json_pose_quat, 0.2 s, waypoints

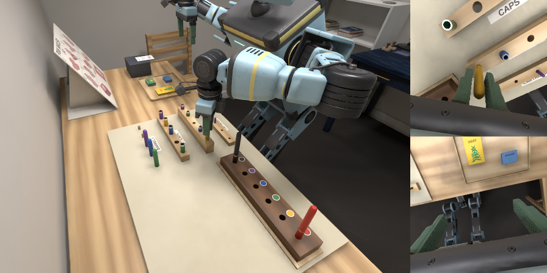R 340 -207 245, 0 0 -100, 0 -100 0, 110. L 473 240 97, 0 -1 -100, -71 -70 0, 21. Base. Camera 759 741 534, -38 -68 -63, -88 47 2
{"right": {"position": [0.340, -0.207, 0.245], "rotation": [0.000, 1.000, 0.000, 0.000], "gripper": 0.110}, "left": {"position": [0.473, 0.240, 0.097], "rotation": [0.003, 0.923, -0.385, 0.002], "gripper": 0.021}, "base": [0.000, 0.000, 0.000]}

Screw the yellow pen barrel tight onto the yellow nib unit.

{"left": {"position": [0.473, 0.240, 0.094], "rotation": [0.002, 0.979, -0.206, 0.002]}}
